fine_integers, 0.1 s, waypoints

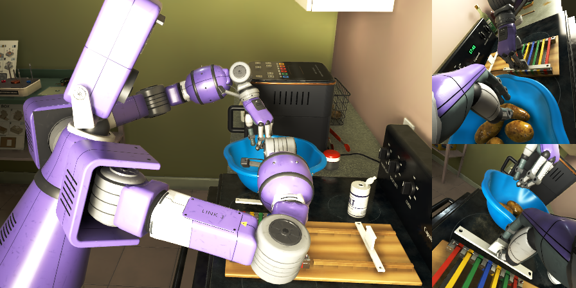R 514 -104 94, 4 4 -100, 63 77 6, 1, tips 15 37 124, 23 54 125, 6 54 125, -10 42 56. L 588 56 171, 0 0 -100, -3 100 0, 16, tips 15 -32 125, 23 -63 126, 6 -62 126, -10 -40 66. Base. Camera -136 -852 693, 49 77 -41, 84 -54 0
51426,-10378,9401,10538,29368,836,137,1485,3749,12366,2301,5379,12509,596,5392,12496,-996,4230,5620,58773,5639,17137,544,-31395,60,1586,1509,-3153,12470,2322,-6272,12581,632,-6206,12557,-1011,-3990,6625,0,0,0

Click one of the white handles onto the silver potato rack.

51296,-10652,9110,10534,29372,845,83,1618,4995,11927,2165,4684,12239,555,4904,12281,-991,4149,5667,58753,5612,17156,544,-31395,62,1523,1512,-3139,12473,2320,-6277,12580,631,-6184,12555,-1011,-3990,6634,-16,24,-3
